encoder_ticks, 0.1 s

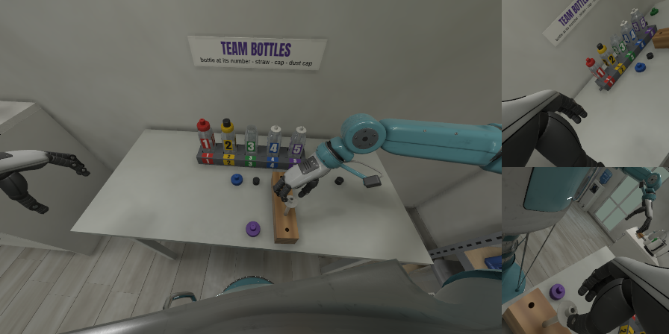R joints 81 67 -89 129 99 -52 -36, 329 -169 208, 0 1 -100, 0 100 1, 33, tips 15 23 125, 21 70 126, 4 71 125. L joints 113 96 -103 125 88 -57 5, 397 373 293, 0 0 -100, -90 43 0, 85, tips 15 3 124, 21 -97 125, 4 -97 125. Torso joints 353. Base. Camera 127 -13 622, 61 -11 -78, -18 -98 0
2964,2812,1041,3519,3169,1457,1643,33,15,23,125,21,70,126,4,71,125,3336,3136,871,3468,3053,1394,2101,85,15,3,124,21,-97,125,4,-97,125,353,0,0,2048

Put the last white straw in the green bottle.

2942,2811,1031,3509,3153,1474,1626,25,15,27,125,21,67,126,4,69,125,3336,3137,871,3469,3053,1394,2101,85,15,3,125,21,-97,125,4,-97,125,352,0,0,2048
